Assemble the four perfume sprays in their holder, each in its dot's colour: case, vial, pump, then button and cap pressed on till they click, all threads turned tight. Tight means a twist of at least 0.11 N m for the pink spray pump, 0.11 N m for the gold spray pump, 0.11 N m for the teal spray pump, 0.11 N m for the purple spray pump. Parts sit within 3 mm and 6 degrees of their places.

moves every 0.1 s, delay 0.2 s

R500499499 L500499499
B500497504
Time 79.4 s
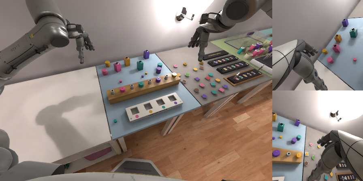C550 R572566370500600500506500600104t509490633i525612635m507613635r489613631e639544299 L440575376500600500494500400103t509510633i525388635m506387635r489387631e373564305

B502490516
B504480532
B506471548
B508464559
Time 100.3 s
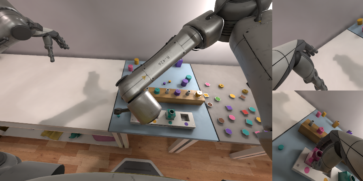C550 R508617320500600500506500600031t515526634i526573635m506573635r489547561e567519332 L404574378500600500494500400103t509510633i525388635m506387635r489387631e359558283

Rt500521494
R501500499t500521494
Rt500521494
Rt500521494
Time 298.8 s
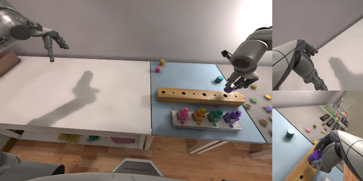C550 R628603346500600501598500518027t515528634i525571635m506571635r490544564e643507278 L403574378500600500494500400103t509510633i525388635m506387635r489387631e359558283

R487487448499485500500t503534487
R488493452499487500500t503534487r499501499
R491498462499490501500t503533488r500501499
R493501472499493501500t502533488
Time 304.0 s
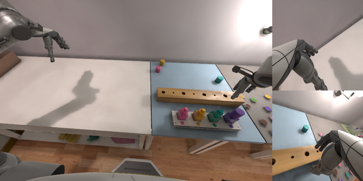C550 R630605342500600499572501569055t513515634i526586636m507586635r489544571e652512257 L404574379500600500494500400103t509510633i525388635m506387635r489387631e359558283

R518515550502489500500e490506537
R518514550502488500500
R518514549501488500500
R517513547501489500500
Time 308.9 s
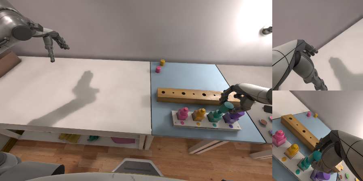C550 R601596315500600500486500599027t515526634i526569635m506570635r489547560e656523223 L404575379500600500494500400103t509510633i525388635m506387635r489387631e359558283

R499514501t502533489
R500515500t502533488
R501514499t502533488
R500511498t502533489
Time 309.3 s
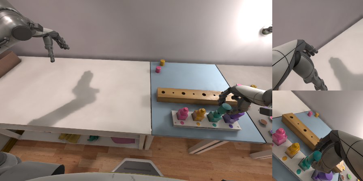C550 R600600315500600500485500599027t515526634i526569635m507570635r489547560e656522226 L403575379500600500494500400103t509510633i525388635m506387635r489387631e359558283

R500509499t502533489
R500509499t502533488
R500510499t502533488
R500510499t502533488
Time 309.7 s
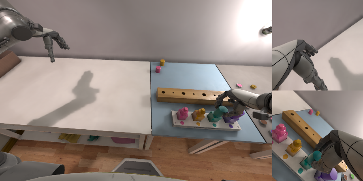C550 R600605315500600500485500599027t515526634i526569635m507570635r489547560e656521229 L404574379500600500494500400103t509510633i525388635m506387635r489387631e359558283

R500510499t501533488
R501513498t502534488i498484494
R501512498t503534488i497483494
R501510498t503534489
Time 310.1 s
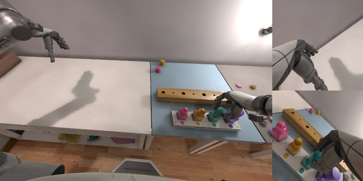C550 R600608315500600500485500599027t515525633i526568635m507569634r489547560e656520232 L404575379500600500494500400103t509510633i525388635m506387635r489387631e359558284

R501504498t503534488
R502498498t504535489
R501494498t503535488
R501491498t503534489
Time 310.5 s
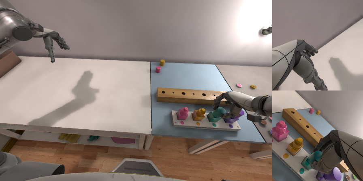C550 R600608316500600500485500599027t514525633i525567634m506569633r489547560e657520232 L404575379500600500494500400103t509510633i525388635m506387635r489387631e359559284

R500492498t503534489m499485494
R500495498t503534489
Rt503534489
Rt503534488
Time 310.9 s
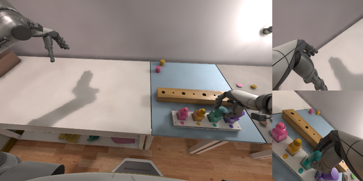C550 R600606315500600500485500599027t514525634i525568635m506570634r489547560e656520229 L403574379500600500494500400103t509510633i525388635m506387635r489387631e359558283

Rt502525493i498487496m501489496
R500503499t501509498i499495499m500496499
R500506499t500499500i500501500m499500500
R500505499500501500500m499500500
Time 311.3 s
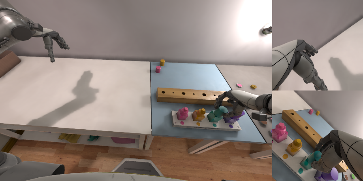C550 R600606315500600500485500599027t514525634i525568635m506570634r489547560e656520229 L403574379500600500494500400103t509510633i525388635m506387635r489387631e359558283

Ri500501500m500501500
R500499498500501500500t500500499i500501500
R500499499500501500500t500498500i500503500m500503500
R500498499t499495500i500509500m500508500r500499503
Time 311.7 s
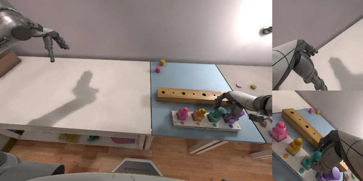C550 R600607315500600500486500599031t514523634i525570635m505571635r489547560e656520230 L403575379500600500494500400103t509510633i525388635m506387635r489387631e359558283

R500495499t499494500i500512500m501512500r500497506
R500488499t499493500i500512500m501512500r500497507
R499482501500501500500i500508500r500498507
R493480512500504500500r500500505
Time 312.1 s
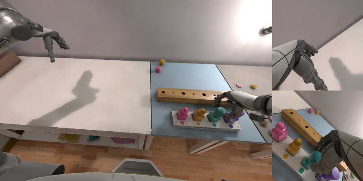C550 R600606315500600500487500599046t513518634i525580635m506581635r489545564e656520230 L403575379500600500494500400103t509510633i525388635m506387635r489387631e359558283

R486483525500506500500i500502500
R478492538500508500500r500500502
R474502545500509500500e487473584
R472507548500509500500t500501500
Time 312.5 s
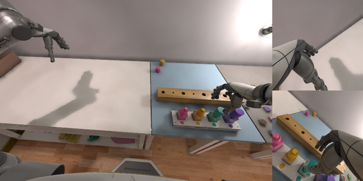C550 R596599322500600500493500600056t513514634i525586635m506586635r489544570e656518236 L403574379500600500494500400103t509510633i525388635m506387635r489387631e359558284

R473508548500509499500
R472509547501510500500
R472509547501510500500e467496570
R473510548501509500500e464499564
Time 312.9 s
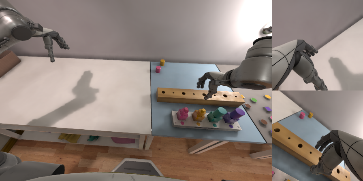C550 R585602341500600499506501600055t513515634i525586635m506586635r489543571e648509269 L404575379500600500494500400103t509510633i525388635m506387635r489387631e359558283

R473509548501509500500
R473509548501510500500
R474509547501510500500
R474509548501509500500
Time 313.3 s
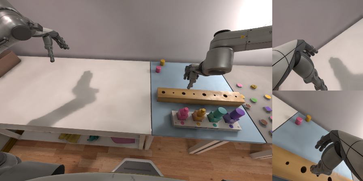C550 R573606361500600499520501598055t513515634i525586635m506586635r489543571e634508294 L404574378500600500494500400103t509510633i525388635m506387635r489387631e359558283

R474510548501509500500
R474509548501510500500e456515539
R474510547501510500500
R474509548502509500500
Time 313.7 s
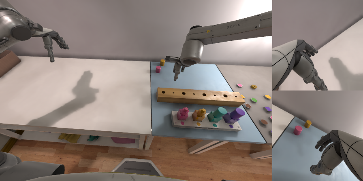C550 R562610380500600499533501595055t513515634i525587635m506586635r489543571e618513312 L404574378500600500494500400103t509510633i525388635m506387635r489387631e359558283

R475510547502509500500
R477509545501509500500
R479509540501508500500
R484508531501507500500
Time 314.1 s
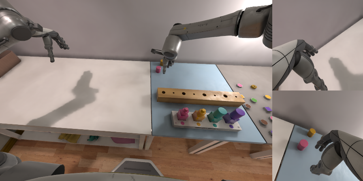C550 R550614400500600499545501589055t513515634i525587635m506586635r489543571e600521325 L404575378500600500494500400103t509510633i525388635m506387635r489387631e359558282

R489505523502505500500
R495503512
hold
hold
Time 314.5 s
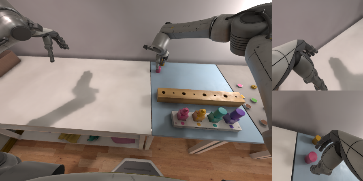C550 R544617412500600499553501585055t513515634i525587635m506586635r489543571e586529331 L404575378500600500494500400103t509510633i525388635m506387635r489387631e359558282

hold
R502499499500500500500
hold
R501502499t501503500i500497500m501497500
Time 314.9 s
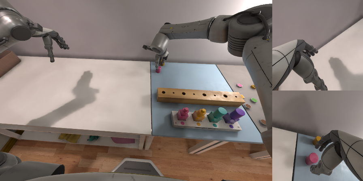C550 R543618412500600500553500585055t513515634i525587635m506586635r489543571e585530332 L404574378500600500494500400103t509510633i525388635m506387635r489387631e359558282

R502507499t501505500i500495500m501496500
R502511499m500496500
R501513499t501504500i500495500m500496500
R500513499t501504500i500495500m500496500
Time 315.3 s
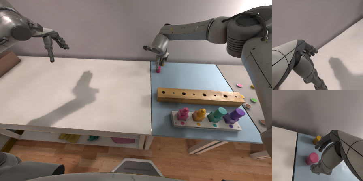C550 R544620412500600500553500585049t513518634i525583635m507583635r489543571e585531332 L404575378500600500494500400103t509510633i525388635m506387635r489387631e359558282

R501510499i500495500m500496500
R501505499t501503500i500495500m500496500
R501501499t501503500i500495500m500496500
Rt501503500i500495500m500496500
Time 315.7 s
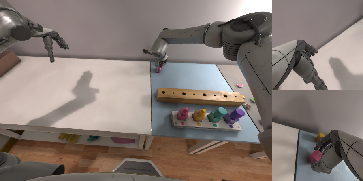C550 R544625412500600500553500585039t514523634i525577635m507579635r489543571e584534333 L404575378500600500494500400103t509510633i525388635m506387635r489387631e359558282

Rt501503500i500495500m500496500
R501499499t501503500i500495500m500496500
Rt500499500i500499500m500496500
Ri500501500m500496500
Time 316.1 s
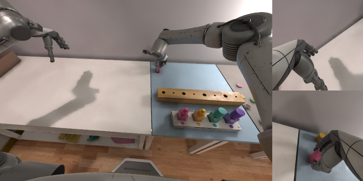C550 R544625412500600500553500585031t514525634i526572636m507574635r489543571e584534333 L404575378500600500494500400103t509510633i525388635m506387635r489387631e359558282

R502499499t501508499i499496499m500498500
Rt502522495i499489497m500494497r500500497
Rt502524494i499489497m500493497
Rt502523493i499488496m499491496r500500497
Rt502524493i498487496m499489496r500500497
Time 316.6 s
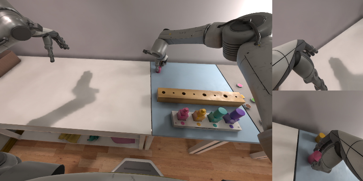C550 R544625413500600500553500585029t515526634i525570635m507572635r489543571e584534333 L404575378500600500494500400103t509510633i525388635m506387635r489387631e359558282

R501498498t502525493i497486496r500500497
R502492493500501500500t502525492r500500497
R503486486500502500500t502526492r500501497
R505481473500504500500t502527491i498485495m500488495r500501497
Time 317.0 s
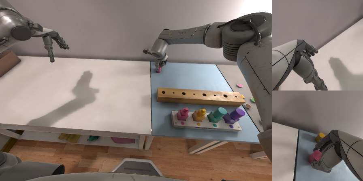C550 R544625412500600500553500585027t515527634i526570635m506571635r489544566e584534333 L404575378500600500494500400103t509510633i525388635m506387635r489387631e359558282

R507481461500506500500t502528491i498484495m500487495r500501497
R509480451500508500500t503532489i498482494m500486494r500501497
R510481445499508500500t503533488i497481494m499485494
R511481443499508500500t503533488r500501499
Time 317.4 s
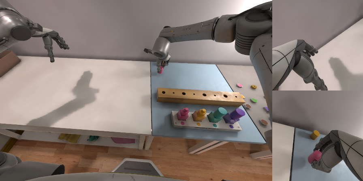C550 R546618403500600501557500582027t515527634i526570636m507572635r489545563e589526330 L404575378500600500494500400103t509510633i525388635m506387635r489387631e359558282

R511481442499508500500t503533488r500501499e515474486
R511481442498509499500t503533488i498481493
R510481442498509499500t503533488
R510482442498509500500t503533488
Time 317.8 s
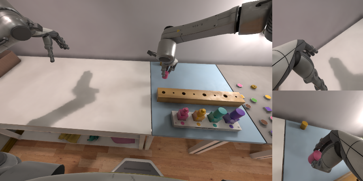C550 R550611381499600502566499575027t515528634i525570636m506571635r489546561e598514324 L404575378500600500494500400103t509510633i525388635m506387635r489387631e359558282

R511482442499508500500t503533488
R511481442499508500500t502533488
R511481442498509499500t502533488e509483486
R510482443498509499500t502533488e507484487
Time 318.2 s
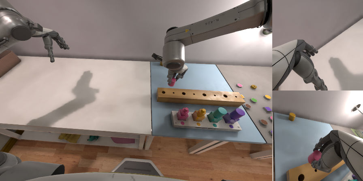C550 R555603358499600501575500567026t515528634i526570636m506571635r489546560e604506318 L404575378500600500494500400103t509510633i525388635m506387635r489387631e359558283

R510485443498509500500t502533488e506485487
R510489444499508500500t502533488
R510494447499507500500t502533488
R508499458498506499500t502533488
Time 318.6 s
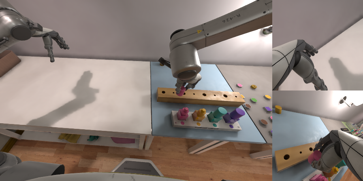C550 R559596335499600501582500557026t515528634i526570635m506571635r489546560e609499312 L404574378500600500494500400103t509510633i525388635m506387635r489387631e359558283

R506502470498505499500t502533488
R503502483t502533488
Rt502533488
Rt502533488m501486494
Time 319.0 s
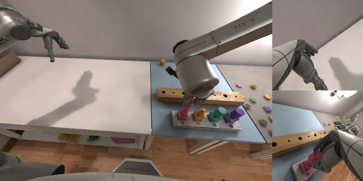C550 R562595318500600501587500550026t515528634i526570635m506571635r489546560e609497311 L404574379500600500494500400103t509510633i525388635m506387635r489387631e359558283

Rt502533488
Rt502533488m500486494
Rt502533487
R500500498t502533487
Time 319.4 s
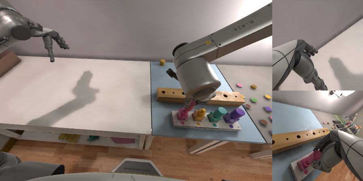C550 R563595317500600500587500549027t515527634i527569635m507571635r489546560e609497311 L404574378500600500494500400103t509510633i525388635m506387635r489387631e359558283

Rt502533488
R500500499t502533488
Rt502533488
R501500499t502533488
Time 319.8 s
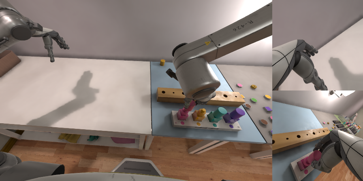C550 R562595316500600500587500549026t515527634i527569635m507571635r489546560e608497311 L404574378500600500494500400103t509510633i525388635m506387635r489387631e359558283

Rt502533488
R501503499t502533488
R501508500t502533488
R501512500t502533488
R501515500t502533488
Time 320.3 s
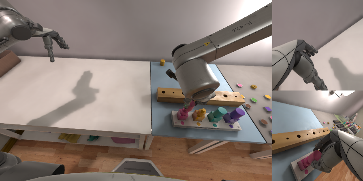C550 R562596317500600500587500549026t515527634i527569635m507571635r489546560e608498311 L404574378500600500494500400103t509510633i525388635m506387635r489387631e359558283

R501515499t502533488
R501513498501500501500t502533488
R501510498t502533488
R501509498t502533488e496505505
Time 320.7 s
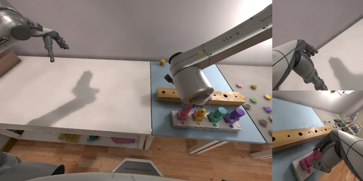C550 R562603317500600500587500549026t515527634i527569635m507571635r489546560e607502315 L404574378500600500494500400103t509510633i525388635m506387635r489387631e359558283

R501510499t502533488
R500510499t502533488
R501510499t502533488
R501511499t502533488
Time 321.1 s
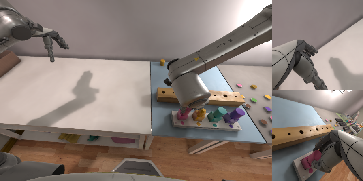C550 R562607317500600500587500549026t515527634i527569635m507571635r489546560e605505317 L404574378500600500494500400103t509510633i525388635m506387635r489387631e359558283

R501513499t502533488
Rt503534488i497483495
R501508499499500500500t503534488
R501501499t503534488
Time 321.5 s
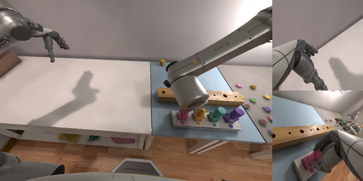C550 R563608317500600501587500549026t515527634i527569635m507571633r489546560e605507319 L404575379500600500494500400103t509510633i525388635m506387635r489387631e359558284

R501496499t503534488i496484494
R501493499t503534488
R501491498t503533488i496483494
Rt503533488
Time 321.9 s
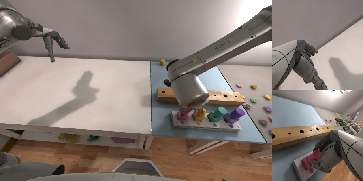C550 R563607317500600500587500549027t515527634i526569635m507571634r489546560e605506318 L404574379500600500494500400103t509510633i525388635m506387635r489387631e359558283

Rt503533488
Rt503533488
Rt503533488
R500502499t501517495i499491497m500492497
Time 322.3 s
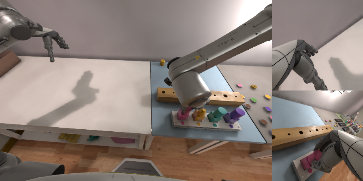C550 R563605317500600500587500549027t515527634i525570635m507571634r489546560e606505317 L404574378500600500494500400103t509510633i525388635m506387635r489387631e359558283

R500506499t500500501i500499500m500499500
R501507499t500499500i500501500m500501500
R501504499500499500500
Rt500501499i500501500m500501500
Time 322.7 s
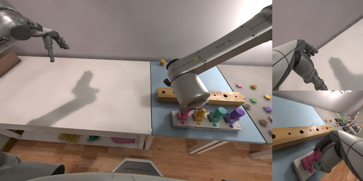C550 R562607317500600500587500549030t514525634i526570636m507572634r489546560e605506317 L404574378500600500494500400103t509510633i525388635m506387635r489387631e359558283

Rt500500499i500502500m500502500
R501499499t500497499i500506500m500505500r500500501
R501497499500499500500t499494500i500510500m500511501r500498505
R501492499t499492501i500512500m500512501r500499506
